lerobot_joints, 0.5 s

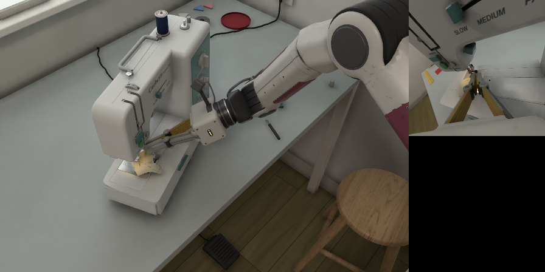R joints 7 57 92 -85 -58 49, 693 150 858, 44 80 -41, 79 -56 -24, 1. Camera 168 420 1536, 52 -42 -74, -64 -77 0
{"j1.pos": 7.4, "j2.pos": 56.7, "j3.pos": 92.5, "j4.pos": -84.5, "j5.pos": -58.4, "j6.pos": 49.1, "grip.pos": 1}

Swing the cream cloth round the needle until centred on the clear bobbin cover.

{"j1.pos": 7.5, "j2.pos": 57.9, "j3.pos": 90.0, "j4.pos": -85.4, "j5.pos": -58.4, "j6.pos": 50.6, "grip.pos": 0}
